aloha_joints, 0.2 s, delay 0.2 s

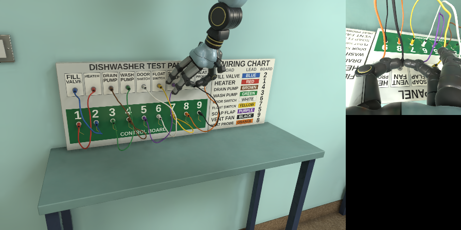R joints 4 38 0 118 -9 -2 -70, 754 -44 245, 45 -2 -89, 22 97 9, 5, tips 0 -17 158, 30 95 176, 0 11 161, -30 95 176. Torso joints 705. Camera 118 626 450, 70 -62 -34, -66 -75 3
[0.065, 0.659, -0.002, 2.055, -0.163, -0.042, -1.228, 0.03, 0.000, -0.017, 0.158, 0.030, 0.095, 0.176, 0.000, 0.011, 0.161, -0.030, 0.095, 0.176, 0.705]

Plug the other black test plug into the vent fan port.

[0.067, 0.680, -0.002, 2.043, -0.165, -0.050, -1.229, 0.00, 0.000, -0.008, 0.152, 0.030, 0.092, 0.177, 0.000, -0.003, 0.154, -0.030, 0.092, 0.177, 0.705]
